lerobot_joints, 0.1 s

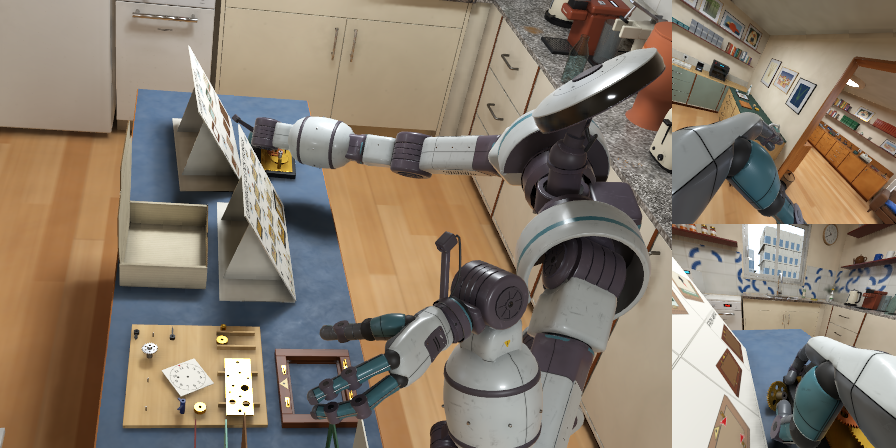R joints 52 44 -29 46 -3 -69 120, 749 -847 19, 37 -32 -87, -36 -91 18, 16, tips 24 33 133, 26 84 135, 9 54 93. L joints 29 52 42 135 25 -104 91, 470 636 610, 90 3 -44, -2 -99 -11, 119, tips 21 14 152, 30 -130 154, 6 -130 154. Torso joints 552. Base. Camera 520 1418 1396, -3 -81 -58, -99 -7 15
{"right_j1.pos": 52.2, "right_j2.pos": 44.3, "right_j3.pos": -29.2, "right_j4.pos": 45.6, "right_j5.pos": -2.5, "right_j6.pos": -69.2, "right_j7.pos": 119.6, "right_grip.pos": 13, "right_thumb_x.pos": 24.1, "right_thumb_y.pos": 32.9, "right_thumb_z.pos": 132.9, "right_index_x.pos": 25.6, "right_index_y.pos": 83.5, "right_index_z.pos": 134.9, "right_middle_x.pos": 8.8, "right_middle_y.pos": 54.3, "right_middle_z.pos": 93.3, "left_j1.pos": 28.7, "left_j2.pos": 52.1, "left_j3.pos": 41.8, "left_j4.pos": 135.0, "left_j5.pos": 24.9, "left_j6.pos": -104.2, "left_j7.pos": 90.7, "left_grip.pos": 100, "left_thumb_x.pos": 21.4, "left_thumb_y.pos": 13.5, "left_thumb_z.pos": 151.9, "left_index_x.pos": 29.9, "left_index_y.pos": -129.6, "left_index_z.pos": 153.6, "left_middle_x.pos": 5.7, "left_middle_y.pos": -130.1, "left_middle_z.pos": 154.5, "t1.pos": 551.6, "forward.pos": 0.0, "left.pos": 0.0, "turn_left.pos": 0.0}

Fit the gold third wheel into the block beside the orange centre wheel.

{"right_j1.pos": 52.3, "right_j2.pos": 44.1, "right_j3.pos": -29.3, "right_j4.pos": 45.2, "right_j5.pos": -2.7, "right_j6.pos": -69.0, "right_j7.pos": 119.8, "right_grip.pos": 12, "right_thumb_x.pos": 24.1, "right_thumb_y.pos": 34.5, "right_thumb_z.pos": 132.9, "right_index_x.pos": 25.7, "right_index_y.pos": 82.0, "right_index_z.pos": 135.0, "right_middle_x.pos": 8.8, "right_middle_y.pos": 54.3, "right_middle_z.pos": 93.4, "left_j1.pos": 28.7, "left_j2.pos": 52.0, "left_j3.pos": 41.8, "left_j4.pos": 135.0, "left_j5.pos": 24.9, "left_j6.pos": -104.2, "left_j7.pos": 90.7, "left_grip.pos": 100, "left_thumb_x.pos": 21.3, "left_thumb_y.pos": 13.5, "left_thumb_z.pos": 151.9, "left_index_x.pos": 29.9, "left_index_y.pos": -129.5, "left_index_z.pos": 153.6, "left_middle_x.pos": 5.7, "left_middle_y.pos": -130.0, "left_middle_z.pos": 154.5, "t1.pos": 551.7, "forward.pos": 0.0, "left.pos": 0.0, "turn_left.pos": 0.0}
